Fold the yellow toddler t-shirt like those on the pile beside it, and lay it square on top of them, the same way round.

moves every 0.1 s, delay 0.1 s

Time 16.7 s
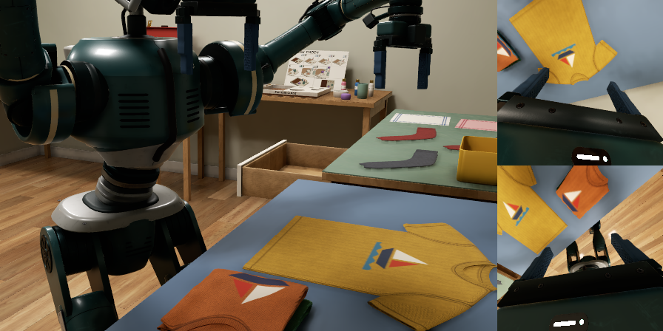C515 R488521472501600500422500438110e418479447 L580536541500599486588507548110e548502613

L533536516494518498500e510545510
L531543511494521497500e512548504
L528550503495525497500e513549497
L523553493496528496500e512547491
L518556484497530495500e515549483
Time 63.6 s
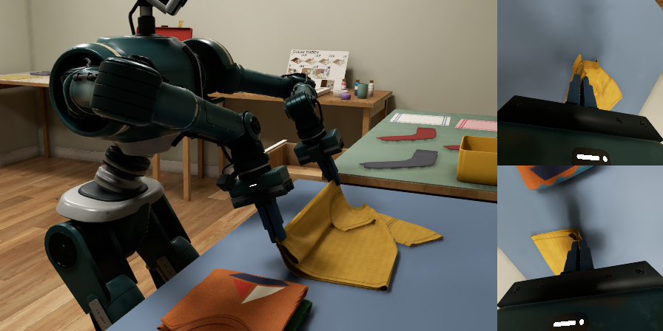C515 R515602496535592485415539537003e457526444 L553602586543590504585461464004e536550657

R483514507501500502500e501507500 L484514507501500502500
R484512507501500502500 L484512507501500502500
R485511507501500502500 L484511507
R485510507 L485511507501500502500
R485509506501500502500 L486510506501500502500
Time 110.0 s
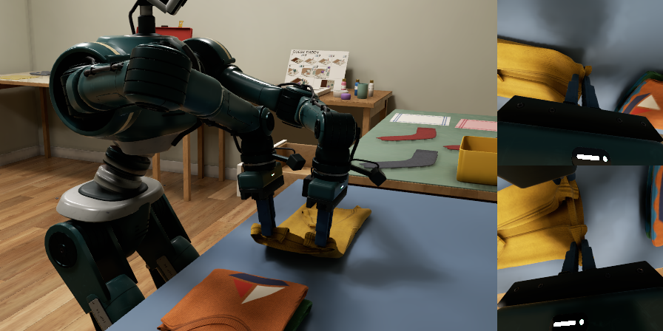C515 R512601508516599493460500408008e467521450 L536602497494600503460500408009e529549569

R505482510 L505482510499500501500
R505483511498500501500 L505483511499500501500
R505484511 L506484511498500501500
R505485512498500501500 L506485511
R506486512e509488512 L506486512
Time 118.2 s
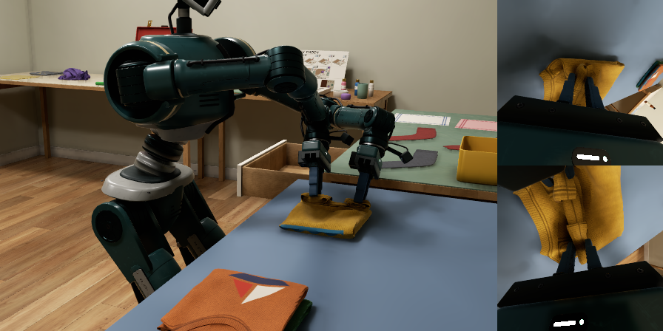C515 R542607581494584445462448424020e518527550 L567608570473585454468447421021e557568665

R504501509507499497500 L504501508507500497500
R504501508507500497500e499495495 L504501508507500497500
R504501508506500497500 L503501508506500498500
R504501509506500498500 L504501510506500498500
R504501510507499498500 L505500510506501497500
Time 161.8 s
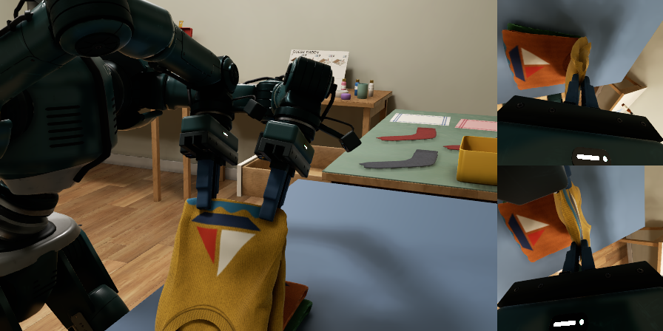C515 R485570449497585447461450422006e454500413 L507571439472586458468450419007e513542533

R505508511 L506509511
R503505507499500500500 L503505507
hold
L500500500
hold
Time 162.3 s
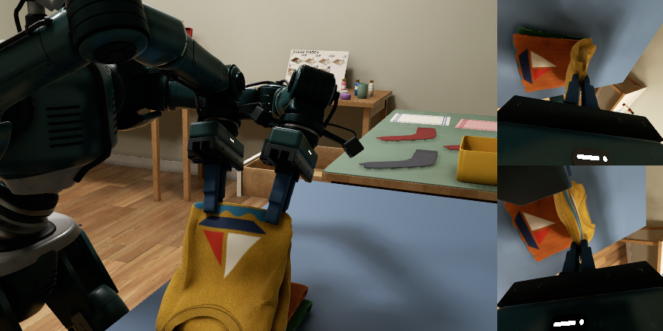C515 R486573453496584446461449423006e458502418 L509574443472586457468449420007e514545539

hold
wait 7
R501502503 L501502503499500501500
R502504506 L502504506
R503506508 L503506508
R503507509499500501500 L503507508499500500500
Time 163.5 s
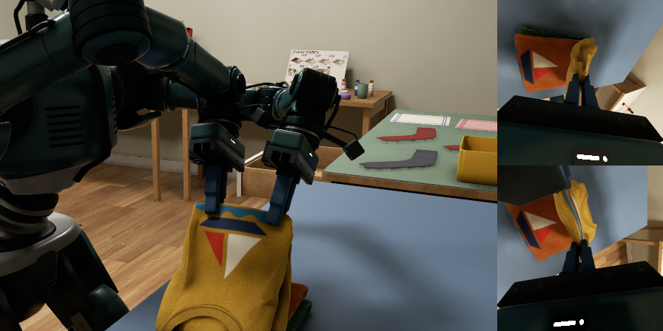C515 R487574455496584446461449423006e459503419 L509575445471585456468448420007e514546540

R503508509 L503508509498500500500
R503509510499500500500 L504508510
R504509510499500500500 L504509510499499501500
R504510510 L504510510
R504511510499500501500 L504512510498500501500
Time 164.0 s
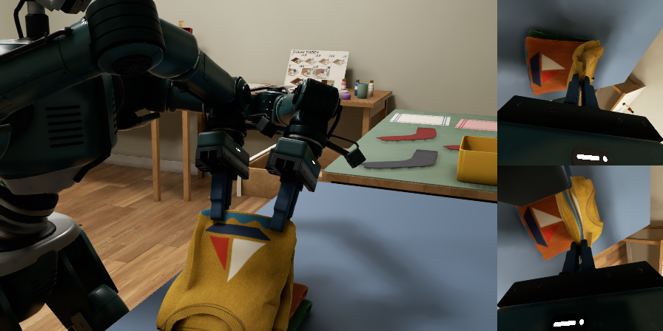C515 R489579460496583444462447424006e462506425 L511580450471584454469447421007e513549546

R504512511498500501500 L504512510
R504512511 L504513511
R504513510499500500500 L504513510499500500500
R504514509499500500500 L504514509498500501500
R504514509498500500500 L504515509
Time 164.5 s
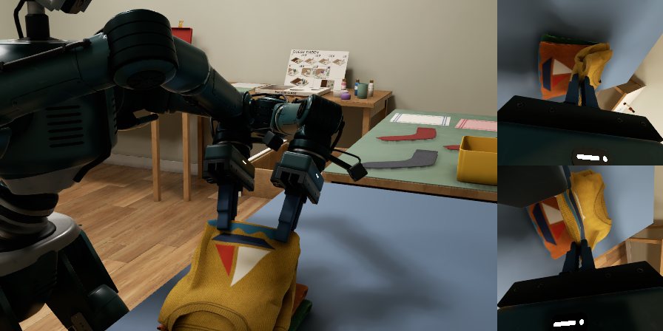C515 R491585465495582443462445425006e465511432 L513586455470583452469444423007e512553552

R504514509 L504515509499500501500e497505511
R503514508499500501500 L503514507
R503514506499500501500 L503514506499500500500
R503513505 L503514506
R502513505499500500500 L502513505499500500500
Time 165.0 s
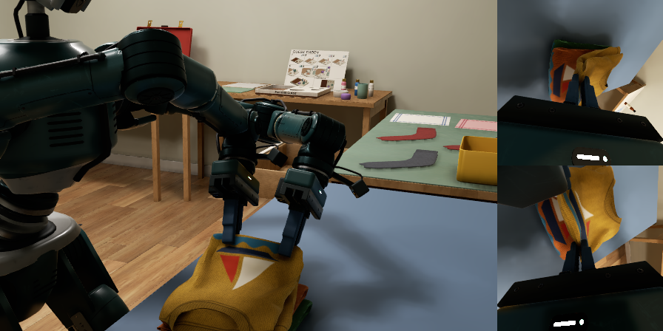C515 R493593469494580441463443427006e467517439 L515594459469581451470443424007e511556557

R502512505 L502512504
R502511504 L501511504499499501500
R501510503 L501510503
R501509502499500500500 L501509502499500500500
R500508502 L501508501
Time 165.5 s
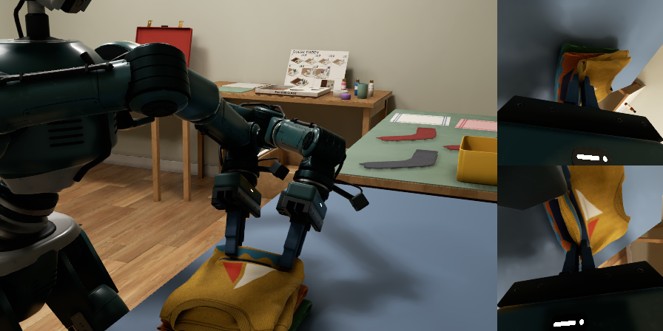C515 R494599471494580440462442427006e468522443 L516600461469581449471441424007e509560559

R500505501
hold
L500501500
hold
hold
L500500500
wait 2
R500500500500500500516 L500500500500500500515
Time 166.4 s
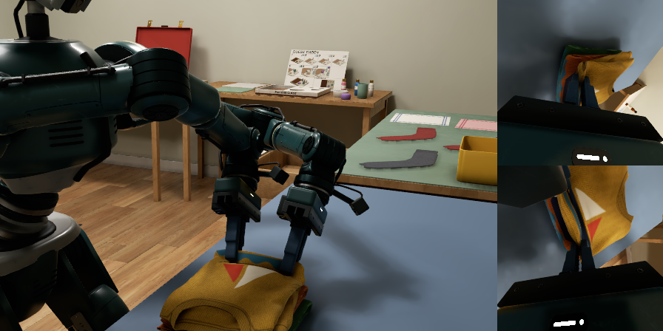C515 R494601472494579440463442428006e468524444 L516602461469580449471441425007e509561560

hold
hold
hold
R501499501500500500503 L500499500500500500504
R502498503502500500500 L502498503502500499500
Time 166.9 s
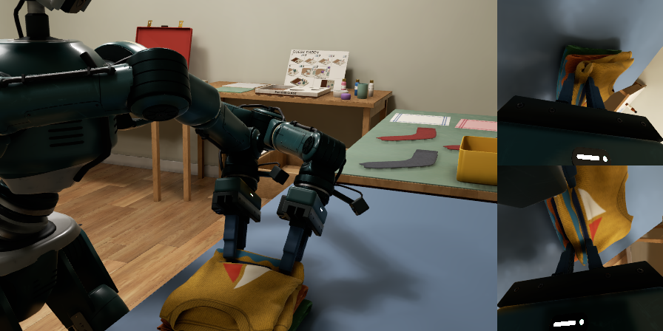C515 R494601472494579440463442428025e468524444 L516602461469580449471441425026e509561560

R503497505504500499500 L503497506504500499500
R503496506504500498500 L504496507504500498500
R503496507504500498500 L504495507504501498500
R503495507504500498500 L503495507505501498500
R503495507504500498500 L503495507505500498500
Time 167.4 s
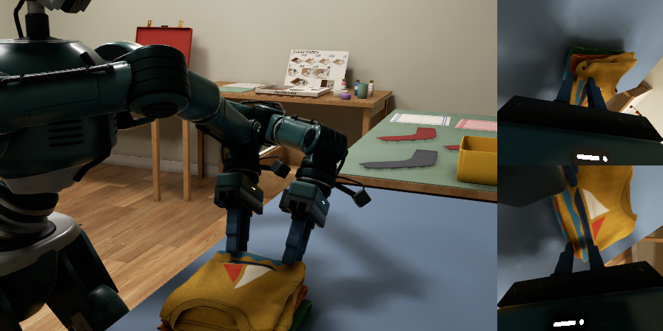C515 R495599475495583445461448424025e468522443 L518600465471584455468447421026e510558560

R503495507504499499500 L503495507504500498500
R504495508505499499500 L504495508504500498500
R504494507505500498500 L504494507505500498500
R503493507504500498500e498492499 L503493507505500498500
R503493507504500498500 L503493507504501498500
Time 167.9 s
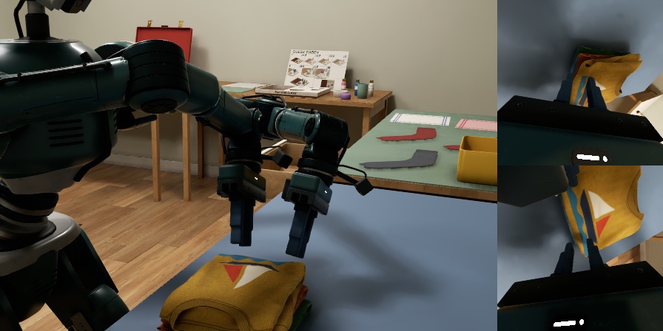C515 R497596478498588452460455420025e468521442 L520597468474589462467455417026e511555560

R503492507505499498500 L503492507504501498500e503488499
R503490506506499498500 L503490506505500498500e503488498
R502489505506499497500 L502488505507500497500e503488496
R502488505506500497500 L502487505507500497500
R502486505506500497500 L502485505507500497500
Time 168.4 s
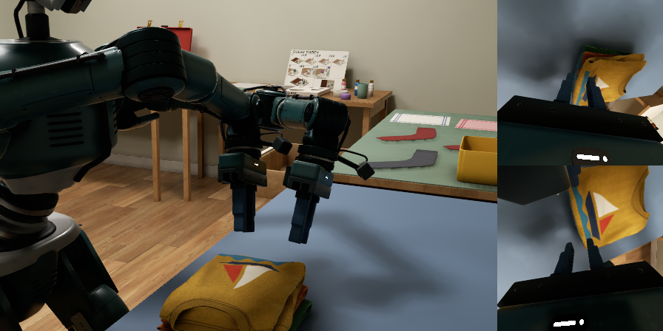C515 R498591482503592460460465416025e467516439 L521592472478593471464465414026e512550559

R502484505507499498500 L502484505506500497500
R502482504507499498500 L502482504506501498500
R502480504507499497500 L502481504507501498500
R502482503506500497500 L501482503506500497500
R501490501 L500490502
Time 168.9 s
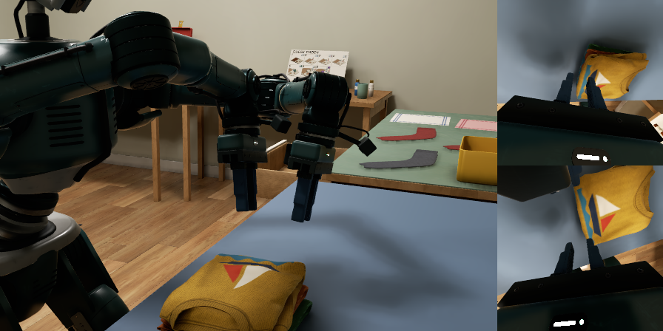C515 R499581484508596472459478411025e465512433 L522583474482597483462477410026e514543555

L500497501501500500500
hold
R500500500
R499499499500500500540 L500499501500500500540
R495496498501500500540 L501497506501500499540
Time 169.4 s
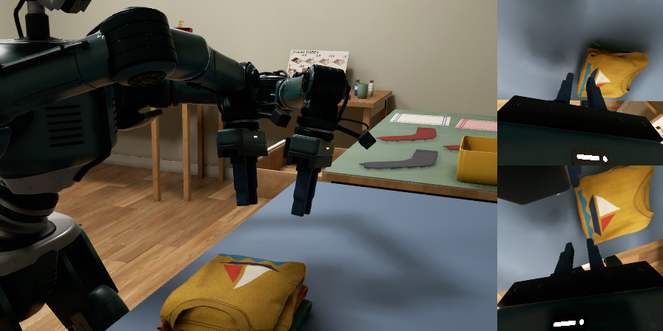C515 R499580484509596473459479411025e464510432 L522581474483597484462479410026e514541554

R491493496502500500540 L502493512502500498540
R488490495503499500540 L502491517502500498540
R486489494503499500540 L502490519502500498540
R484487493503500501540 L502489522502500497540
R482486492504500501540 L502488523503500497540
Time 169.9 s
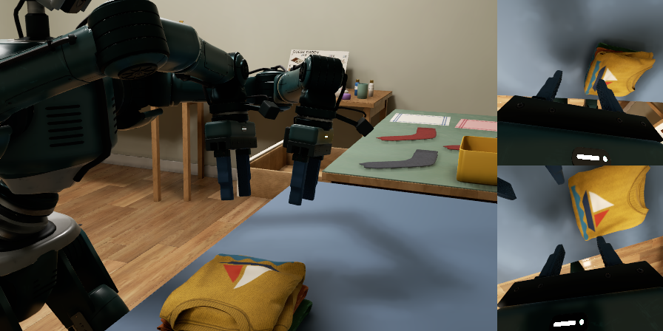C515 R494575482509597478460483410066e462507426 L523577482487598487461483409070e513539559

R481485492504500500540 L502487525503500497536e497489517
R481485492504500500500 L502486525503500497500
R481485492504500501500 L503486526503500497500
R481485492504500501500 L503486526503500497500
R480485491504500501500 L503486526503500497500
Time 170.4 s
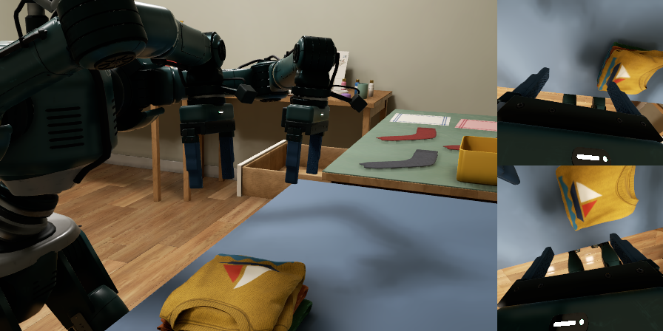C515 R484567478509599485460490409110e457504415 L524570495492599492461490409110e511535568

R481485492504500501500 L502487526503500497500
R482486492504500501500 L502487525504500497500
R483487492504500500500e488493483 L502488523504500498500e493487515
R484488493504499500500e488493484 L502489521503500498500e492484515
R486489494503499500500 L502489519502500498500e492488515
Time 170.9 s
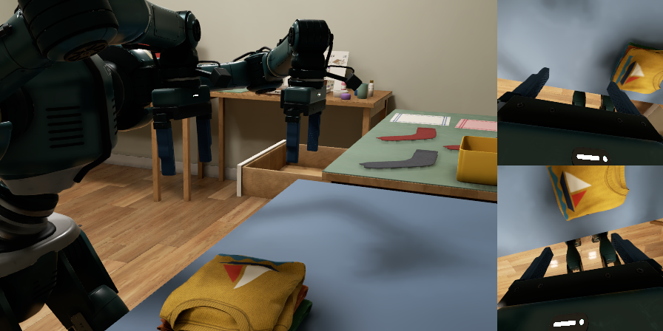C515 R474560473508599493460497408110e451501405 L525563508497600498460497408110e508531577

R488490495503500501500 L502491517502500498500
R491492496 L502493513
R495496498 L500497507501500499500
hold
R500500500 L500500500
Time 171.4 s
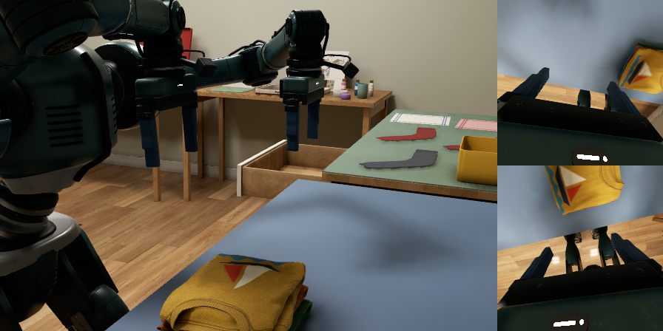C515 R469556471508600496461500408110e447499400 L525560515500600500460500408110e505527582

hold
hold
hold
hold
hold
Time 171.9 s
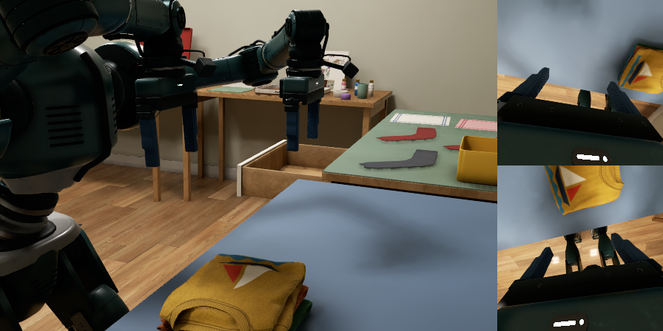C515 R469556471508600496461499408110e447499400 L526560515500600500460500408110e505527582

hold
hold
hold
hold
hold
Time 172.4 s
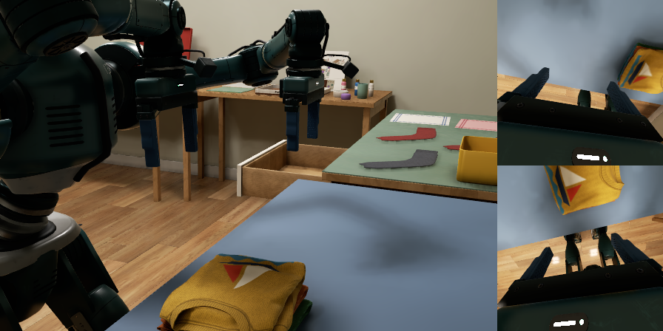C515 R469556471508600496461499408110e447499400 L526560515500600500460500408110e505527582

done
